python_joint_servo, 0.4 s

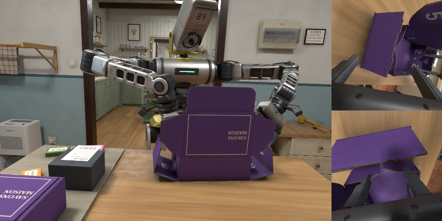R joints 98 41 -107 100 -78 68 -32, 451 -129 87, -1 22 -98, -100 4 2, 67. L joints 100 69 -115 113 -63 34 -151, 447 181 109, 29 -66 -69, -3 -73 68, 110. Torso joints 388. Base. Camera 1132 -299 355, -96 19 -21, 19 98 3
right.servo_j([1.714, 0.712, -1.863, 1.744, -1.361, 1.180, -0.558])
right.gripper.move(0.067)
left.servo_j([1.747, 1.203, -2.015, 1.969, -1.098, 0.593, -2.628])
left.gripper.move(0.110)
torso.move(0.388)
base.move(0.000, 0.000, 0.000)

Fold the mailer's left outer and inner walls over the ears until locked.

right.servo_j([1.708, 0.711, -1.871, 1.748, -1.371, 1.173, -0.551])
left.servo_j([1.639, 1.038, -2.032, 1.795, -1.059, 0.386, -2.697])
torso.move(0.387)
